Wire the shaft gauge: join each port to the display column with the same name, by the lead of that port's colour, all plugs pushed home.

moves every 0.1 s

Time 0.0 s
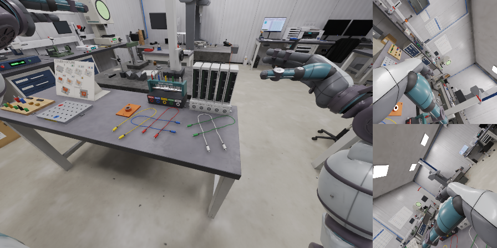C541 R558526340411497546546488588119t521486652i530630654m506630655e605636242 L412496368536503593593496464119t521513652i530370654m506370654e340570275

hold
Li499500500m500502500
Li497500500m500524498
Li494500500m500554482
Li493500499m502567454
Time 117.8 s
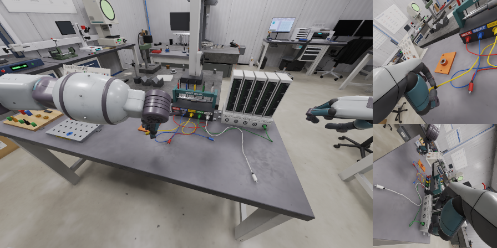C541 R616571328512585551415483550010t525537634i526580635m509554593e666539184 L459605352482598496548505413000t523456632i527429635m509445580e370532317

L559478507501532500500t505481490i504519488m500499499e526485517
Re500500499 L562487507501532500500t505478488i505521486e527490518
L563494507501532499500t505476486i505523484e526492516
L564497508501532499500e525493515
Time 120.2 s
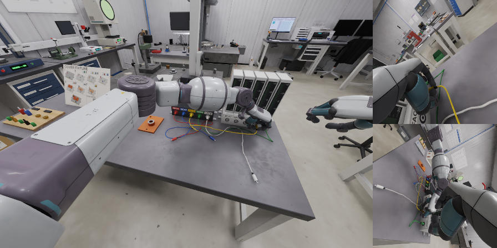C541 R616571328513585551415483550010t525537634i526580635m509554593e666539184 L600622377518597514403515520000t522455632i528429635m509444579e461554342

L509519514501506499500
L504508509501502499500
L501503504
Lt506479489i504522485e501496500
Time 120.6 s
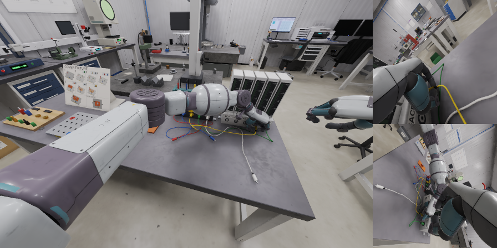C541 R616571328512585551415483550010t525537634i526580635m509554593e666539184 L603628381520597514405516526000t523455632i528429635m509444579e467562340

Lt506482491i504519487m500499498
Lt506486494i503516490m500499497
Lt505490496i502512492
Lt504491496i502511493m500500499
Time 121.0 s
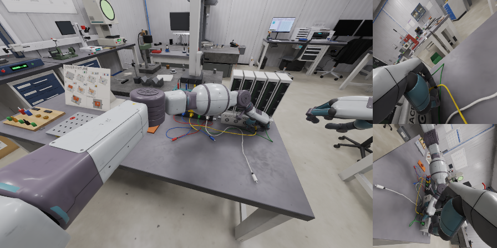C541 R616571328512585551415483550010t525537634i526580635m509554593e666539184 L603628382520597514405516526000t525456633i527429635m509443576e466561340

Lm500500501
L501500501
L502500504
L503500506m500501502
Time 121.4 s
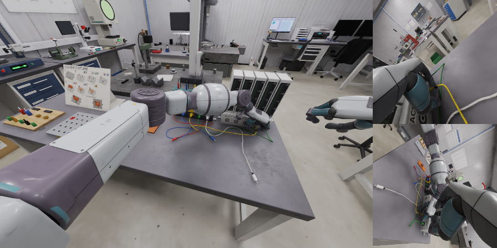C541 R616571328512585551415483550010t525537634i526580635m509554593e666539184 L603628382520597514405516526000t525456633i527429635m509443577e467561340

L503500506
L502500505
L501500504
L501499504
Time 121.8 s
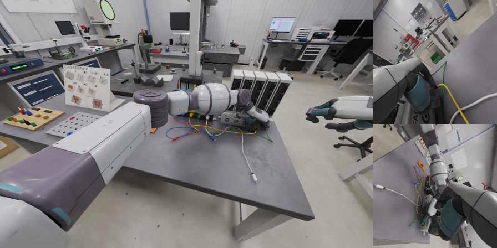C541 R616571328512585551415483550010t525537634i526580635m509554593e666539184 L604628385520597514405516526000t525456633i527429635m509444579e469562339

L500499504
L500499504t503488495i503512493
L500499505t502486494i503514491
Lt502483492i503516489
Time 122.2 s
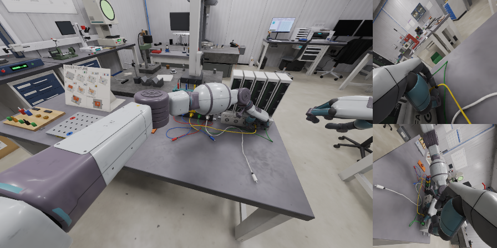C541 R616571328512585551415483550010t525537634i526580635m509554593e666539184 L604627386520597514405516526000t526456633i528429635m509444579e470562339

L500499503t502481490i503519487
Lt503478489i504521486
Lt503476487i503523483
hold
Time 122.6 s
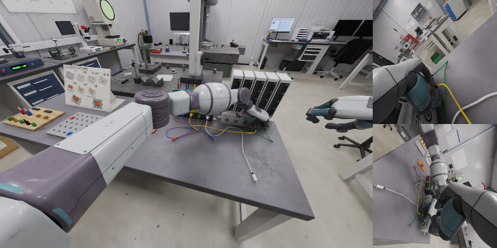C541 R616571328512585551415483550010t525537634i526580635m509554593e666539184 L604627386520597514405515526000t526456633i528429635m509444579e471562339

Li505523483
L499498503501500499500
L499497503504502499500
L499497504506503498500
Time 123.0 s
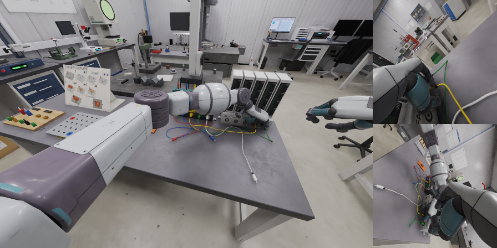C541 R616571328512585551415483550010t525537634i526580635m509554593e666539184 L604627386520597515405516527000t526455633i528429635m509444579e470562339

L499496507506503498500
L499496509504502499500
L499496511
L500498510501500499500
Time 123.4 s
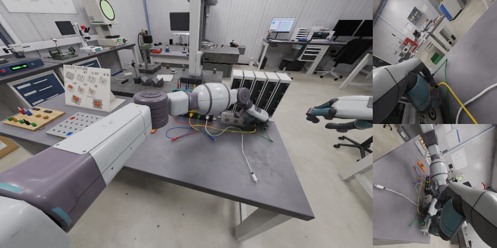C541 R616571328512585551415483550010t525537634i526580635m509554593e666539184 L604627388522595521406515532000t528456633i528429635m509444579e470563339

L499498509
Lt500476485i505523485
hold
hold
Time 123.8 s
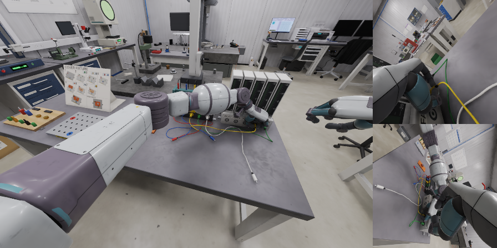C541 R616571328512585551415482550010t525537634i526580635m509554593e666539184 L605627388523595521407515533000t529456633i527429635m509444579e470563339

R496504500499506500500 L499499504t499484491i503516491
R492507499498512500500 L499499500t500496498i501504498e496494502
R488509498497515501500 L499500499t500501500i499500500
R486509496497518501500 L499500499i496499500
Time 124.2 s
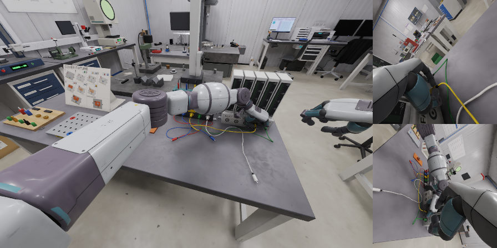C541 R613574327520587545426484565010t525537634i526580635m509554593e666539184 L604626388523595522407516532000t528457633i528428635m509444579e469562339

R486510495497520501500 L498499500t500501500i499499500
R486510495498521502500 L498498500t500501500i499499500
R485510496498522502500 L498494502t500504500i499496499
R484511496497524503500 L497486503t499506500i499493499m500501505
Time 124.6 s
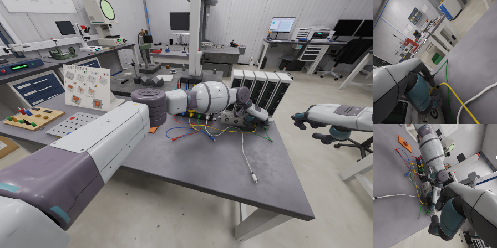C541 R607578324531589533451485586010t525537634i526580635m509554593e667539188 L603624388523595522407515532004t528459633i527425635m509444579e468561340

R482512495497526503500 L490471495502499500500t497504500m500500507
R481514495497529503500 L481459484504498499500i500497500m500501511e463464510
R479514494497532504500e498496551 L469456479508497497500t497501500m500501509e447453510
R477516493497534505500e495496559 L458460480511496497500e439450506
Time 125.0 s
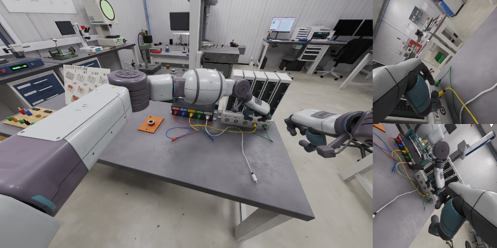C541 R600585321535593514494487599010t525537634i526580635m509554593e666538205 L593607382524592532406515530009t525463633i526421635m509446591e453547343

R477517493497535505500e491499564 L450468484513495497500m500500503e437453501
R478519493498535505500e487503567 L447474488514495496500e438459495
R479521493498535505500e483506566 L445480491514496496500e438477492
R479523492499535505500e480510563 L445483492513496497500
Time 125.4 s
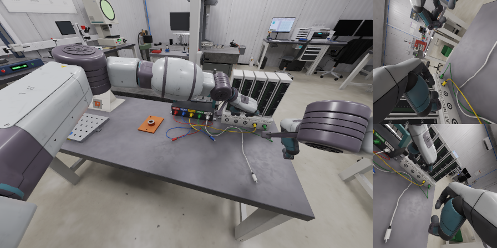C541 R591592318530596498539490591010t525537634i526580635m509554593e661539231 L573597378526582550405514527010t524463633i526421635m509446592e426530342

R478525492499535505500e478507559 L443485494513495497500
R478527491500534505500e477497553 L441484496512495497500
R480532491500532504500e477488547 L439485497511495498500
R482536491500530504500e475486543 L439486497510496499500
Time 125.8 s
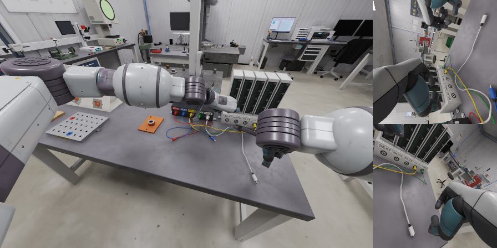C541 R581606313516598487583494556010t525537634i526580635m509554593e653539253 L544589376525569568403514522010t524463633i526421635m509446592e398536334

R483546492501529504500e474487541 L440488497507496499500
R485552492501526503500e473487539 L440489498504496499500
R490542495501517502500e478488529 L440488500501496500500
R496526498500508501500e487491516 L439488500499496501500
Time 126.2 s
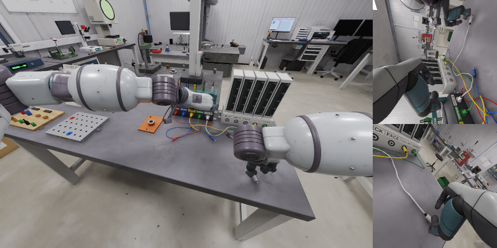C541 R575625310508599486596496528010t525537634i526580635m509554593e643534268 L518583375522565573402514517010t524463633i526421635m509446592e373536319

R500511498e493494507 L439486499496496501500
R500503498500501500500 L440486498493497500500
R500500499 L441488499490497500500
L442488501489497501500
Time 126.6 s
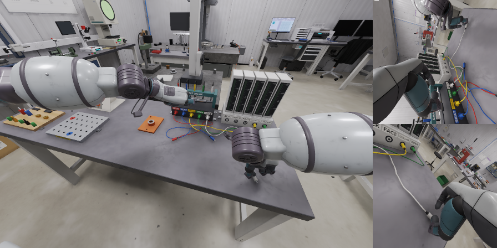C541 R575626310508599486597496526010t525537634i526580635m509554593e641533270 L491578374519572567402516511010t524463633i526421635m509446592e354531301

R500500501 L443488502488498501500
L443487502487498500500
L442485502488497500500
L443485501489497500500
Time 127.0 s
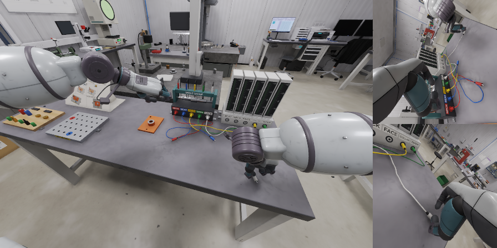C541 R575626310508599486596496526010t525537634i526580635m509554593e641533270 L466572374516582555402517504010t524463633i526421635m509446592e341533284

L452491500492498500500
L463497501495498500500
L480500502
hold
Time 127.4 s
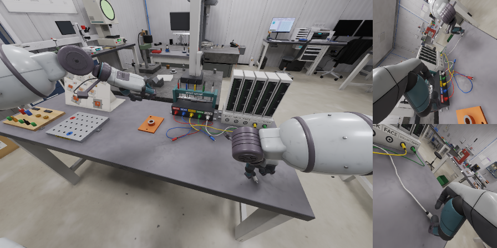C541 R575626310508599486596496526010t525537634i526580635m509554593e641533270 L453571373516585550402518501010t524463633i526421635m509446592e336537274

L501500501
hold
R500501500
R500506502500501500500
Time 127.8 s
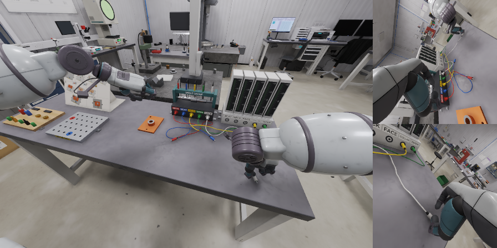C541 R575627310508599486597496526010t525537634i526580635m509554593e641533270 L453571373515585550402517501010t524463633i526421635m509446592e336536274

R501511503500502500500
R501515503
R501516502
R500514500
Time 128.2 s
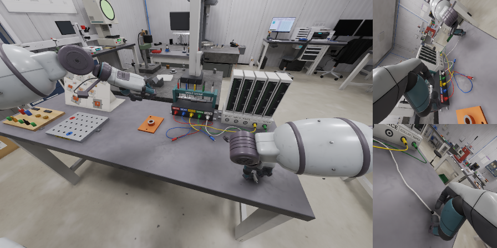C541 R575633311507599485597496524010t525537634i526580635m509554593e640537271 L453571373515585550402517501010t524463633i526421635m509446592e336536274

R499510499e499504502
R499505500e499498502
R500503500i500499500e501499500
Rt500501500
